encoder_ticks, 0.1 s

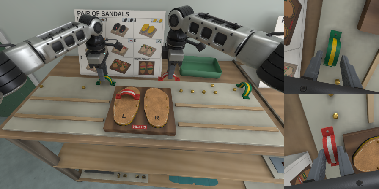R joints 86 13 -82 55 82 -93 -48, 572 -89 92, 1 1 -100, -100 1 -1, 23. L joints 79 24 -74 56 75 -94 119, 585 202 62, 0 1 -100, -100 1 0, 36. Torso joints 353. Base. Head 3 46. Camera 121 4 427, 69 4 -72, 5 -100 0
3021,2193,1118,2679,2984,990,1507,23,2945,2324,1206,2685,2899,981,3403,36,353,0,0,2048,2082,2571

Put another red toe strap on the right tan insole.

3022,2226,1133,2825,2993,957,1619,18,2939,2324,1206,2684,2896,988,3402,36,352,0,0,2048,2081,2570
